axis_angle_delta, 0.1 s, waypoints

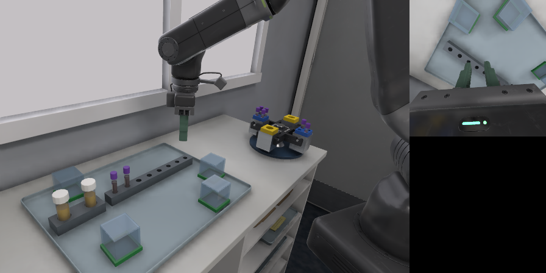R 465 327 973, 0 -1 -100, -93 36 0, 25. Base. Camera -130 561 1264, 81 -41 -42, -41 -91 8

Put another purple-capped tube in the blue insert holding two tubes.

position: -1.0 10.2 -1.4; rotation: 0.65 -0.74 0.16 0.4
base: 0.0 0.0 0.0
